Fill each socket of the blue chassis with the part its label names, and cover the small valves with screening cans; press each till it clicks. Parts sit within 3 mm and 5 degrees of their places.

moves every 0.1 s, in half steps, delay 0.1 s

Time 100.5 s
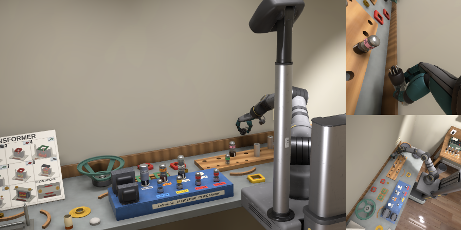C517 R579673745502594535407489536024t512520604i518555606m503557605e615608648

R393506436501514486500
R393516434499514486500
R395520433499514486500
R397520429499514486500
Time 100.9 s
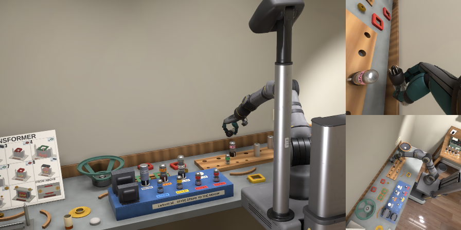C517 R560673733513593535410496544024t512520604i518555606m503557605e602598640

R402522423501514486500
R410522414501514486500
R417520406501514488500
R427524399499512488500
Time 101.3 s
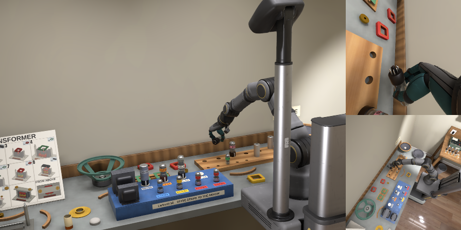C517 R541678718526591533415505552024t512520604i518555606m503557605e581595627

R441530400499512490500
R458542419501510492500
R474550444502506494500
R486548471500504496500
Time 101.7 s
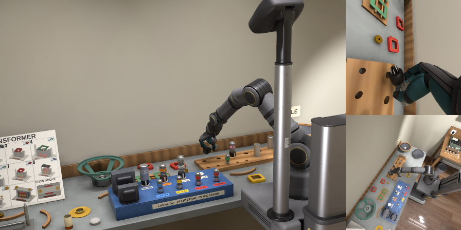C517 R532682703532589532419509558024t512520604i518555606m503557605e571595617

R495538488
R500524496
R502514500
hold
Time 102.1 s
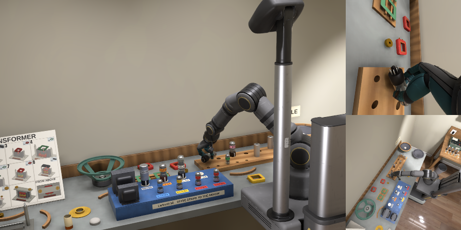C517 R530690699535589531420510559024t512520604i518555606m503557605e566598614

R502502502
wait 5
R502500502
hold
hold
hold
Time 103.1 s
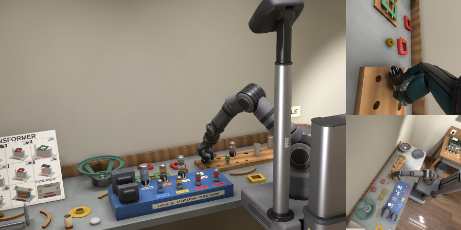C517 R531691699534589531420510559024t512520604i518555606m503557605e566599615

R502506500
R502514500
R502518500
R502516500
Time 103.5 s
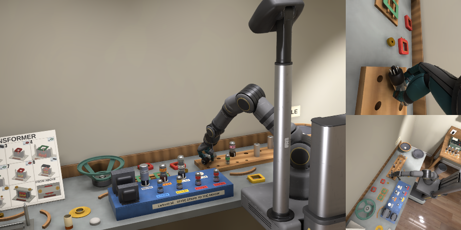C517 R531692699535589531420510559024t512520604i518555606m503557605e565599615

hold
hold
hold
R500500502t500506499i500495499
Rt500502500i500498500m500499500
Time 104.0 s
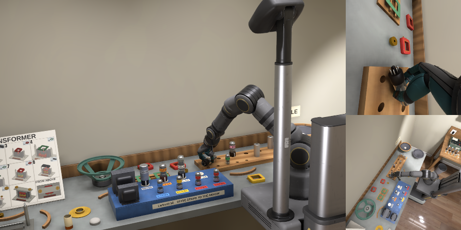C517 R531694699534589531420510559024t512520604i518555606m503557605e565600616

Rt500499500i500501500m500501500
Rt500499500i500501500m500502500
Rt500498500i500502500m500502500
Rt500498500i500503500m500503500
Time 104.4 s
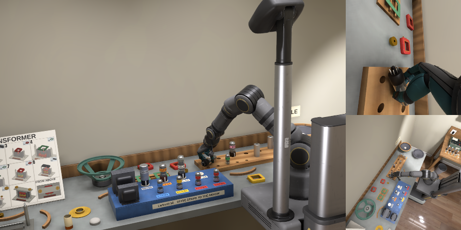C517 R531694699534589531420510559027t512518604i518557606m503559605e565600616

Rt500495500i500508500m500506500
Rt500494500i500510499m500507500
Rt500497500
hold
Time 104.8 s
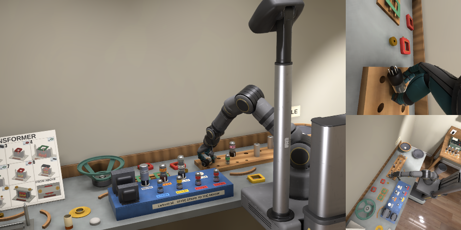C517 R531694699534589531420510559040t512513604i518566605m503566606e565600616

R502496500i500501500
R496480494i500499500
R487462487
R481448481
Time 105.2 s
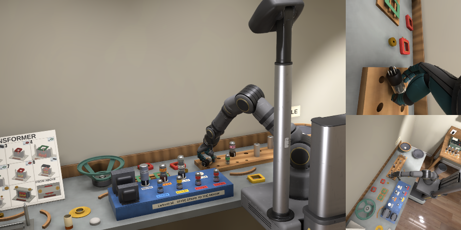C517 R530691698534589531420510559041t512513604i518566605m503566606e565599614

R481448483
R487462489
R494478494
hold
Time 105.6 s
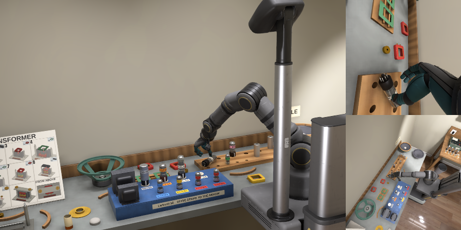C517 R527684696534589531420510559041t512513604i518566605m503566606e566597611

hold
hold
R502484502t501498500i500501500m500501499e501498492
R506470504496500502500
R509468507487500511500m500501500
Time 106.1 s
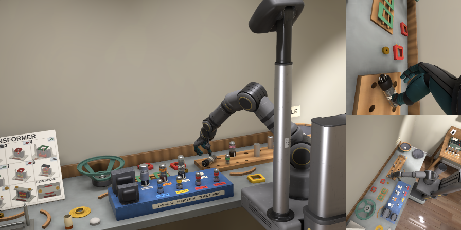C517 R527683695534589531420510559042t513512604i518567605m503567605e567596609

R513476511477502520500t500499500
R515486515470504528500
R515490515466504531500
R515492515466504533500
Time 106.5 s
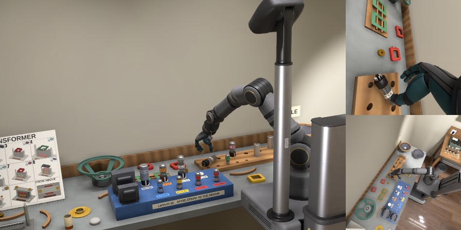C517 R528679697524595518420509559044t513511604i518567605m503568605e576593618

R513494515466502533500
R513496513466502533500
R515498515464502533500
R515498513464504533500
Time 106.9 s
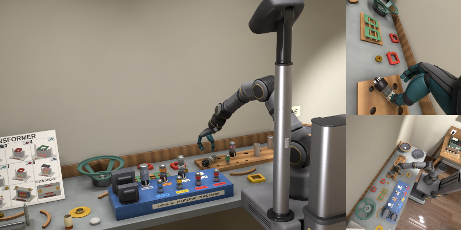C517 R530679698505600497419506559044t513511604i518567605m503568605e585594628

R515500515464504533500
R515500513466504533500
R515502515466504533500
R515504513466504533500
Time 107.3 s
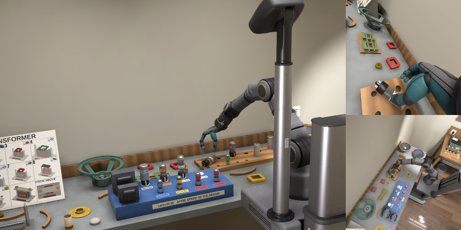C517 R531678700488597478420503560044t513511604i518567605m503568605e589596634

R515508513466504531500
R513514513470502526500
R513520511478502522500
R509526507487500513500
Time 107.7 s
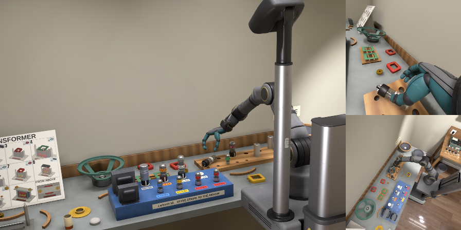C517 R533679701470587460421501561044t513511604i518567605m503568605e593603642

R506528504e497520516
R502522500498500502500
R500514500
hold
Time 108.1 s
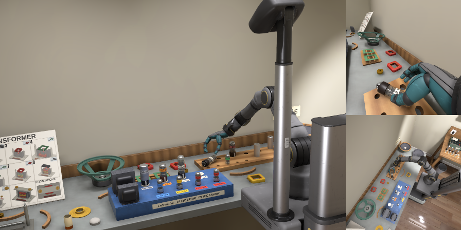C517 R534684702465582455421500561044t513511604i518567605m503568605e594607646

hold
hold
R502512498
R502524496500502500500
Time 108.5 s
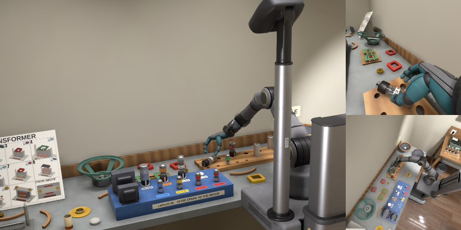C517 R534685702465582455421500561044t513511604i518567605m503568605e594608646

R502534496
R500536500
R500536500500502500500
R502534500
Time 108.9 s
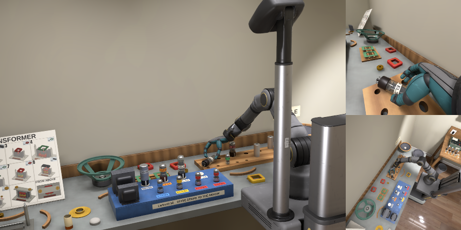C517 R534691702464582455421500562044t513511604i518567605m503568605e594610648

R502522500
hold
hold
hold
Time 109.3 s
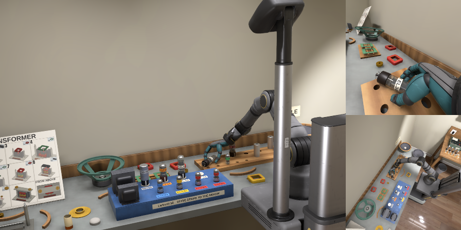C517 R534694702464582455422500562043t513511604i518567605m503567605e594612649

Rt500503500i500498500m500497500
Rt500505500i500495500m500495500
Rt500505500m500495500
Rt500505500i500495500m501500500
Rt500504500i500496500
Rt500504500i500496500
